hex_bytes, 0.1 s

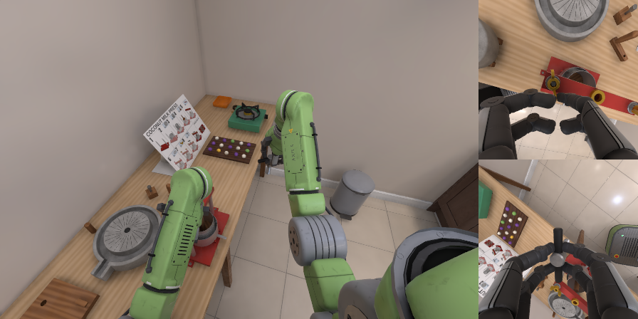R 112 504 534, -10 95 29, 32 31 -90, 7, tips 18 -11 146, 18 12 146, -18 11 146, -18 -12 146. L -156 619 335, -18 98 12, 0 -12 99, 0, tips 0 4 148, 18 -11 108, -18 -11 108, -18 11 108. Base. Camera 846, 0 69 72, 100 0 0

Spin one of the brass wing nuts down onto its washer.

800800800800800800FFF80080080080080080080080080080080080082A79B7FF800800800FFF800800800800800800800800800800800800800800800
